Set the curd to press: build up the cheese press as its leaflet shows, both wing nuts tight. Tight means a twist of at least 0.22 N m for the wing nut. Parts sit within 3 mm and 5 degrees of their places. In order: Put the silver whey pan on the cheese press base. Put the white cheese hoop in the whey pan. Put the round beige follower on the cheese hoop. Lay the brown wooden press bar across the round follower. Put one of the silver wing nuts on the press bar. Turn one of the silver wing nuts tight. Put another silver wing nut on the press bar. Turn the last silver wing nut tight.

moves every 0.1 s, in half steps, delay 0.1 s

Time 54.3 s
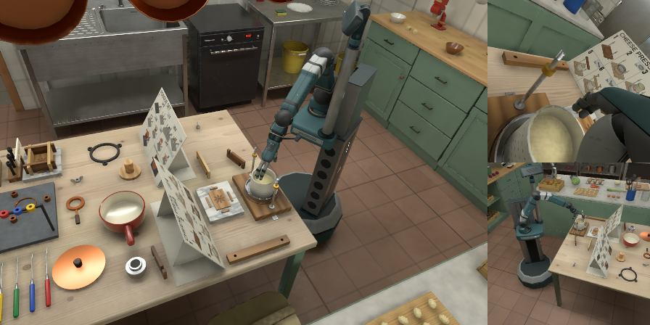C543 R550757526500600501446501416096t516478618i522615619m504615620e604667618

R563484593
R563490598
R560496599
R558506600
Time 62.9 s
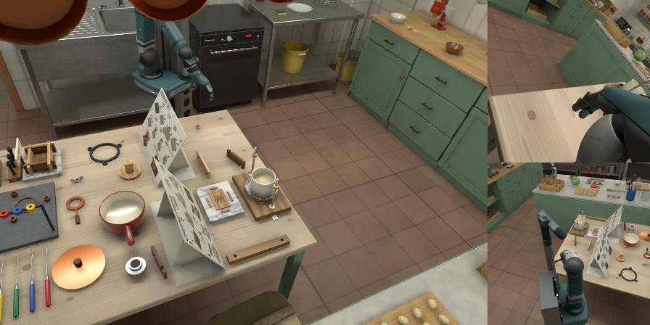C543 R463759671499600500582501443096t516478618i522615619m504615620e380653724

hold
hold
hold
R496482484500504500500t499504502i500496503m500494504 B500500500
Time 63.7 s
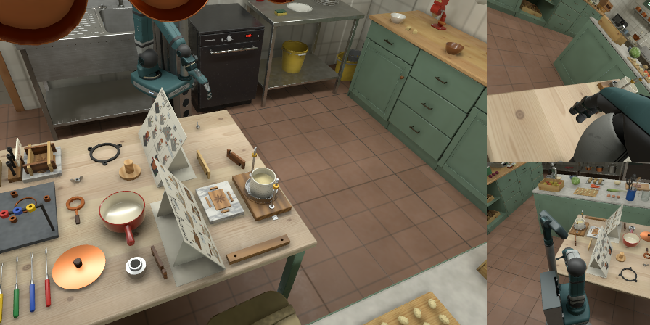C543 R461752664499600501580501439096t515486622i522607624m504605625e377653724

R474418421500520500500t500510502i500488500m500488500
R470422418498520501500t500513501i500489500m500488500
R466428414498520501500t500511500i500489500m500488500
R458436409498522501500i500495500m500495500
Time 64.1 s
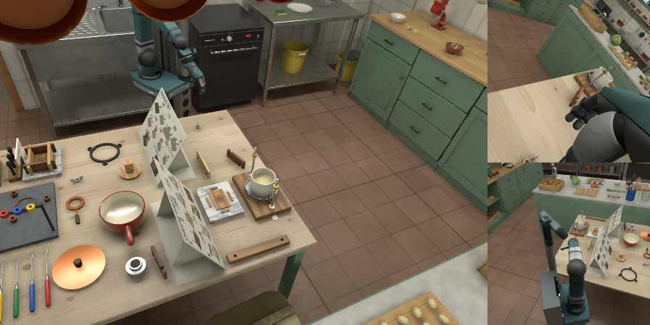C543 R457736649499600501570501429079t515497625i521591625m504590625e376653726

R454442404498524501500t500505499i500496500m500495500
R449452405498524501500t500509500i500496500
R444458403498524501500t501507500i500494499m500496499
R438466402498524501500t500502500i500497500m500499500
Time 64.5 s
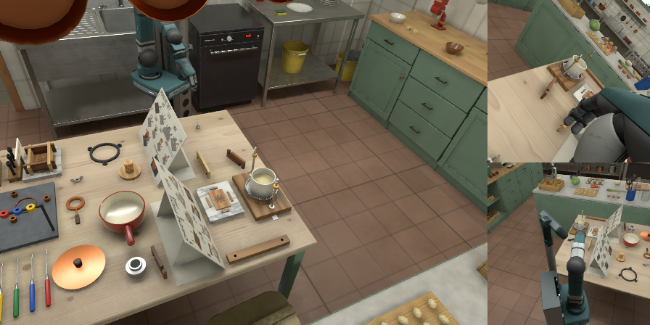C543 R449724631499600501558501419061t515507625i521584626m504582626e379653722

R437470400498524501500t500501500i500498500m500499500
R436476401498522501500t501513499i499492500m500496500
R433482400498522501500t500502500i500501500m500501500
R431490401498522501500
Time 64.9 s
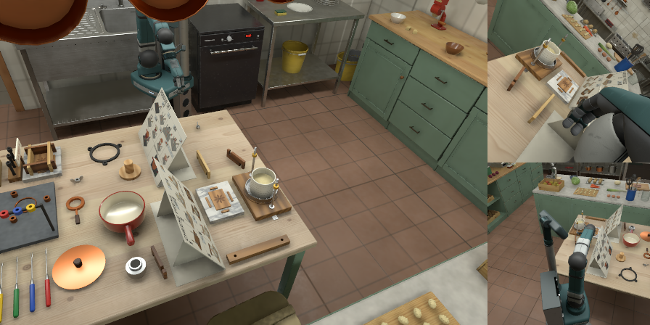C543 R438717612500600501544501410051t515513625i521578625m504580625e383653714

R431496401497520499500
R431504401498520501500m500501500
R431510401498518501500
R432522403498516501500
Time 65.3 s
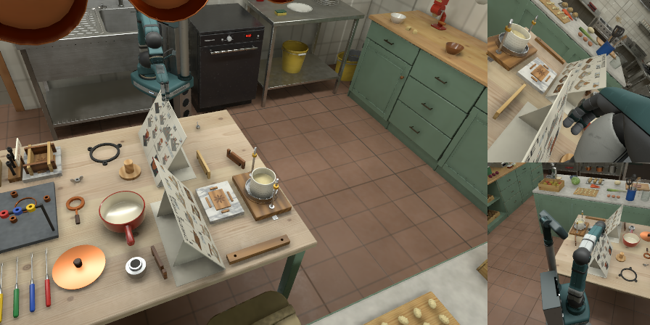C543 R425716592500600501530501405054t515512625i521581625m504581625e386655702

R434532406497516499500
R438546409497514499500
R442556413498512501500
R445568418498512501500
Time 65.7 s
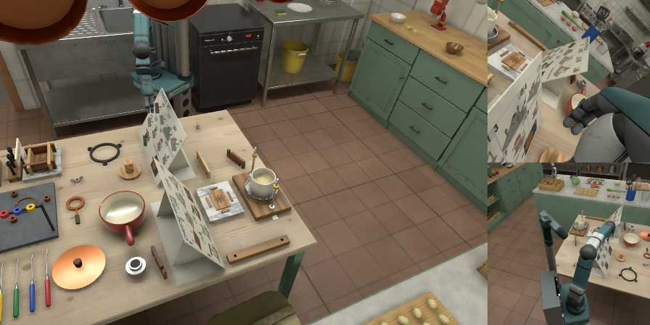C543 R412721573500600501519501402054t515512625i521581625m504581625e386661687

R449578425497510499500
R455586431497510499500
R460590436498508501500
R462594439498506501500
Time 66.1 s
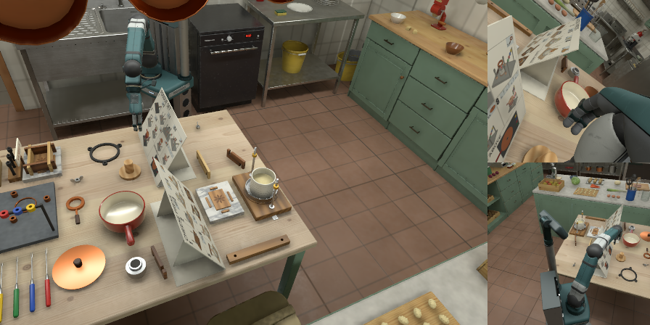C543 R403736558500600501512501401054t515512625i521581625m504581625e385669672

R463594441498506501500
R465592446497506499500
R470584450497506499500
R477564463
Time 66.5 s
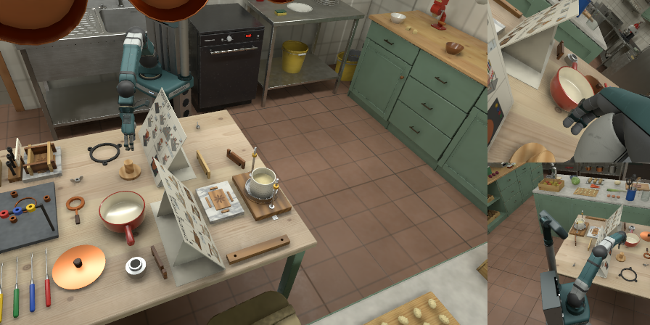C543 R395754545500600500507500400054t515512625i521581625m504581625e383681660

R484544475498502501500
R491522489
hold
R500500500500500500500
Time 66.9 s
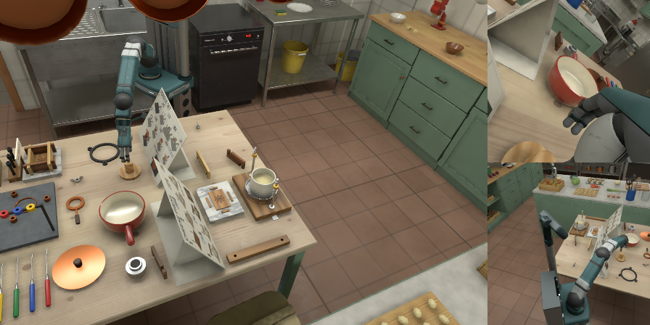C543 R392764540500600500505500400054t515512625i521581625m504581625e382688654

hold
hold
hold
hold
R493516508
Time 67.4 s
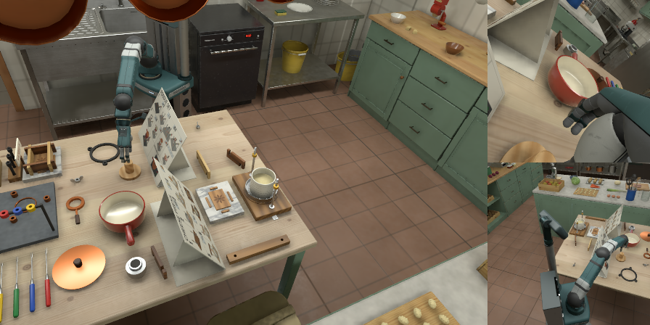C543 R392764540500600500505500400054t515512625i521581625m504581625e382688654

R488536516500502500500
R488554516
R492562511
R496554505
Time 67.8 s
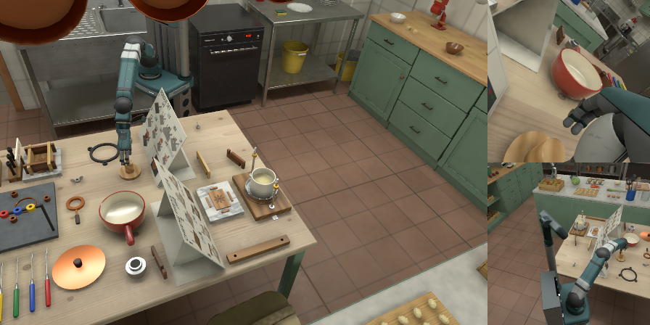C543 R390772542500600500504500400054t515512625i521581625m504581625e382688654

R498538501
R498520501
hold
R500500500
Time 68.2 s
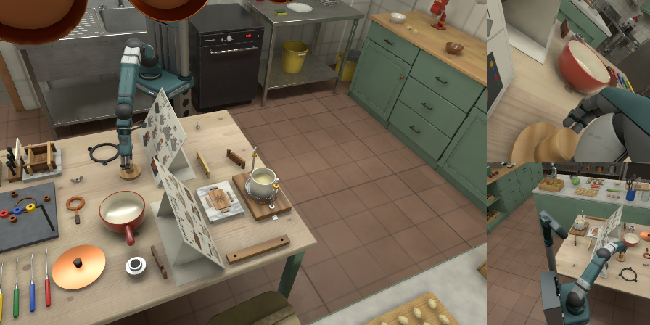C543 R390779543500600500504500400054t515512625i521581625m504581625e382690652

Rt500506500i500494500m500494500
Rt500512500i500488500m500488500
Rt500512500i500488500m500488500
Rt500502500i500499500m500499500
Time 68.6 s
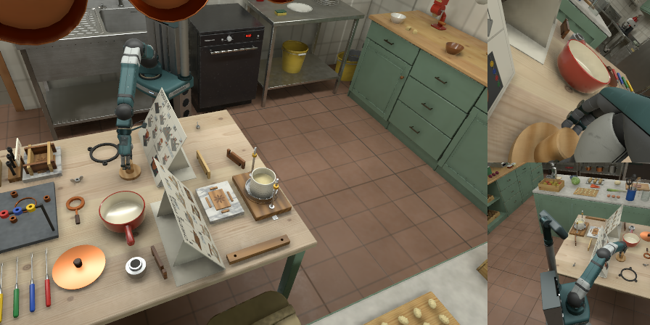C543 R390779542500600500504500400039t515520625i521573625m504573625e382691652

Rt501507498i500497499m500499499
Rt501515496i499492498m500496498
Rt502520495i499488497m500494498
Rt501517495i499488497m501494498
Rt501518495i500486497m501492498
hold
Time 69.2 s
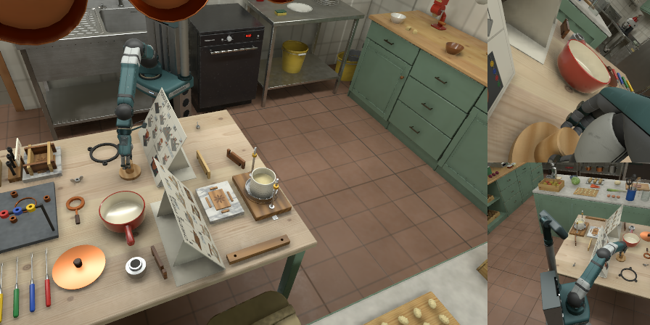C543 R390779542500600500504500400033t515524624i521571625m504572625e382691652

Rm500492498
R498494501t501519495
R499474503
R498448505
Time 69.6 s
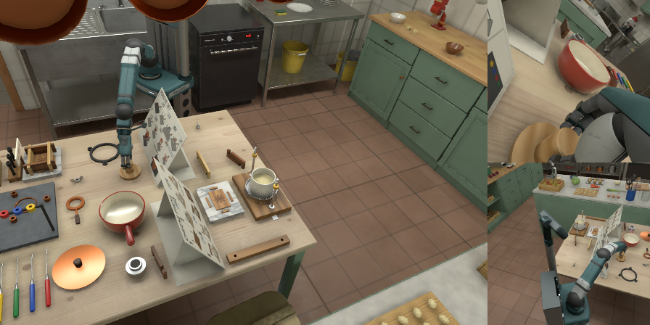C543 R390779542500600500504500400032t515524624i522570625m504571625e382690652

R499420510
R496398518
R493390529500502500500
R491390542
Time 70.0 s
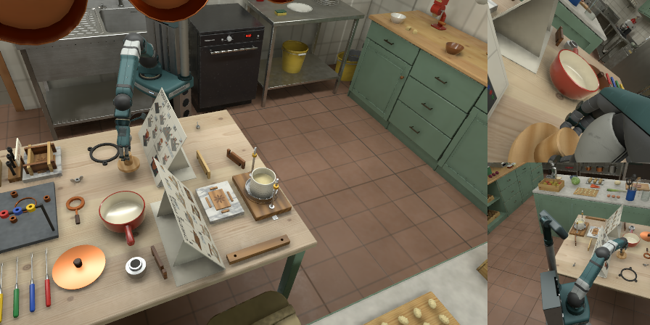C543 R389765544500600500504500400032t515524624i522570625m504571625e381684657

R489400559
R486410574500502500500
R484422587
R483432594502502499500
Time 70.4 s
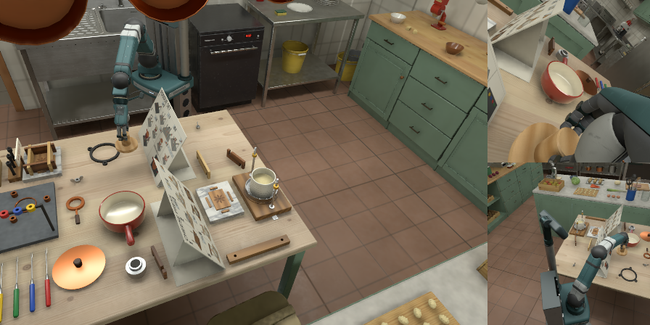C543 R387744556500600499503499400032t515524624i522570625m504571625e380670671

R488438598503502501500
R492440601
R497438602
R502438602
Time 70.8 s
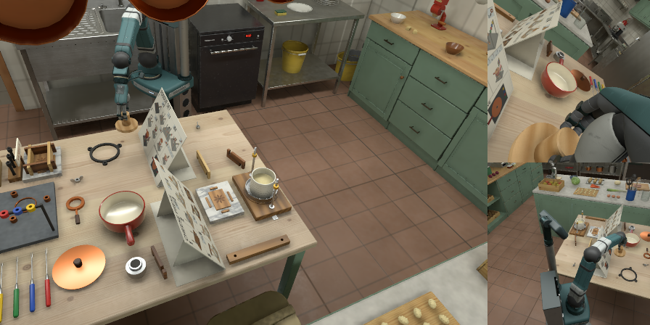C543 R385731575500600499501499400032t515524624i522570625m504571625e379659691

R507440599502498499500
R510440600
R509442603503498501500
R505446605503498501500t503519495
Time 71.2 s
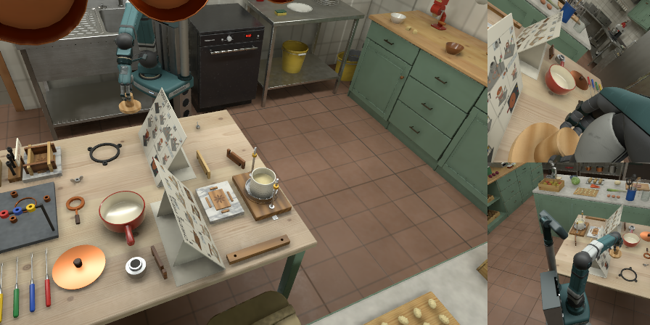C543 R386719596500600499502499400032t515524624i522570625m504571625e379653713

R499456601
R493466595
R492476573
R493486545503502501500
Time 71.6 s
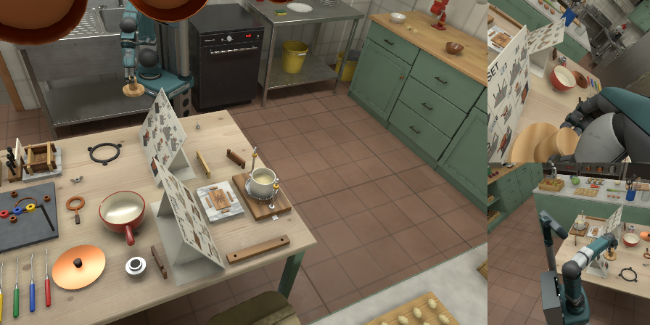C543 R386709616500600499503499400032t516524624i522570625m504571625e379653734

R496494518
hold
hold
hold
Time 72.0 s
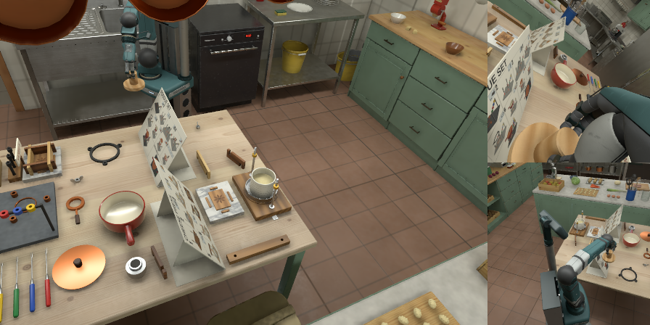C543 R385708622500600500502500400032t516524624i522570625m504571625e379654740

hold
hold
B498500498
R500498500500500500500 B495500493
R501498502 B490500488
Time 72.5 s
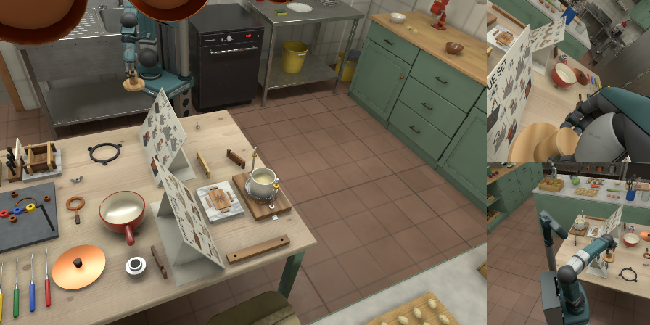C543 R385708623500600500502500400032t516524624i522570625m504571625e379654740

B486500483
B481500478
R498498501 B477501473
B473501468
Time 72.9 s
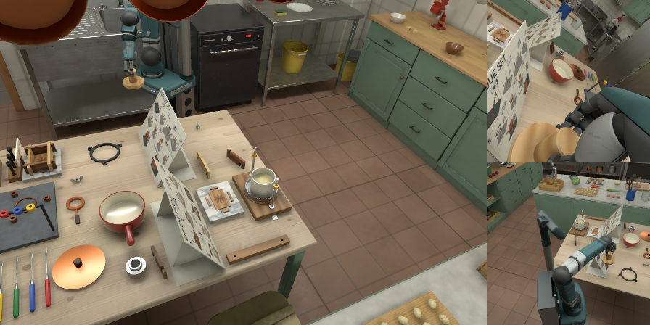C543 R382708628500600500497500400032t516524624i522570625m504571625e382654745

Rt501519495 B469501464
B465501460
B462502455
B458502450
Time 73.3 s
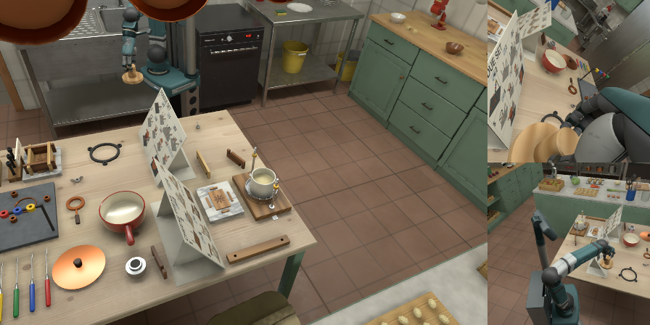C543 R379708640500600500486500401032t516524624i522570625m504571625e391654755

B455502447
B451502443
B448503438
R498500501 B444503434
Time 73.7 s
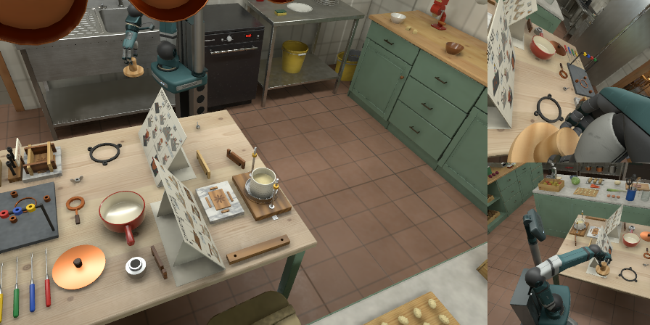C543 R376708657500600500470500404032t516524624i522570625m504571625e405654768

B441504431
B439504428
B437505424
B434505423
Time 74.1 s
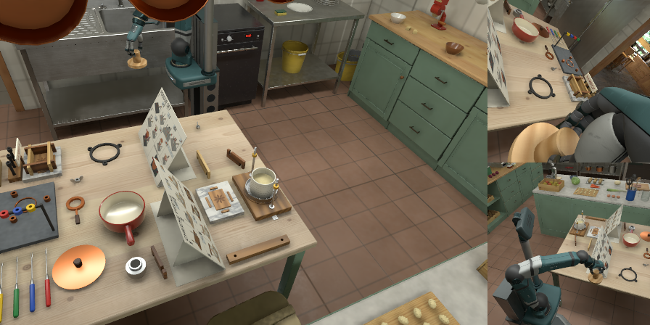C543 R376708679500600500452500412032t516524624i522570625m504571625e427654782

B432505420
B430505419
B428506415
R498498501 B426506413
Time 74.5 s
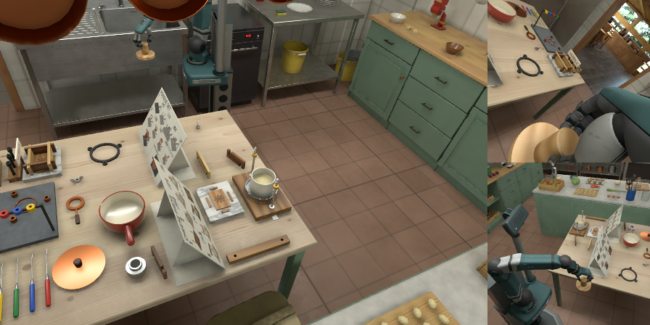C543 R382708705500600500433500426032t516524624i522570625m504571625e455654793

B425507412
B425507412
B424507411
B423507412
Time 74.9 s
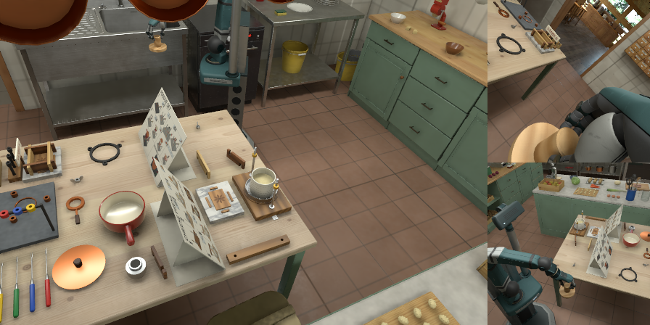C543 R395708730500600500416500446032t516524624i522570625m504571625e488654797

B423507410
B423507410
B423507410
B423507410
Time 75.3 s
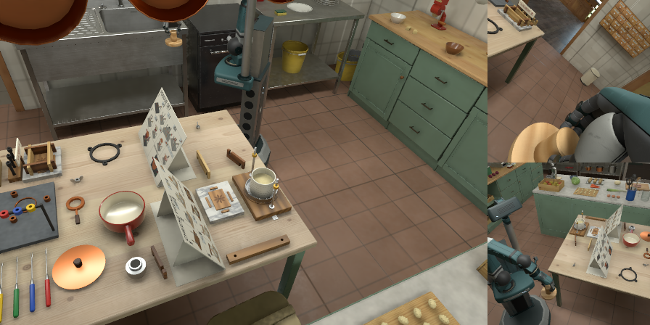C543 R415708752500600500405500470032t516524624i522570625m504571625e522654792

B424507411
B424507412
B425507414
B427507416
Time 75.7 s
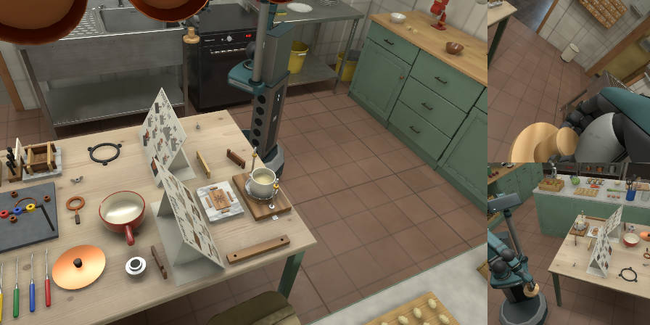C543 R440708768500600500400500496032t516524624i522570625m504571625e554654778

B429506419
B431506422
R500500500 B432506423
B435505426
